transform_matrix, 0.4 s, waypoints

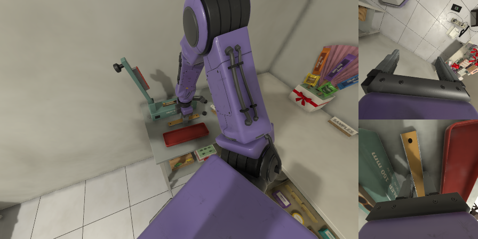R 399 -387 15, 0 0 -100, -92 40 0, 28. L 459 401 302, 0 0 -100, 0 100 0, 94. Head -45 52. Camera 103 -53 582, 43 -43 -79, -71 -71 0
right matrix: -0.401 -0.916 0.000 0.399 -0.916 0.401 0.000 -0.387 0.000 0.000 -1.000 0.015; gripper: 0.028
left matrix: -1.000 0.000 0.000 0.459 0.000 1.000 -0.001 0.401 0.000 -0.001 -1.000 0.302; gripper: 0.094
head: -0.786 0.909

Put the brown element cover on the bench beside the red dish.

right matrix: -0.401 -0.916 0.000 0.399 -0.916 0.401 -0.001 -0.386 0.000 -0.001 -1.000 0.031; gripper: 0.042
head: -0.784 0.909
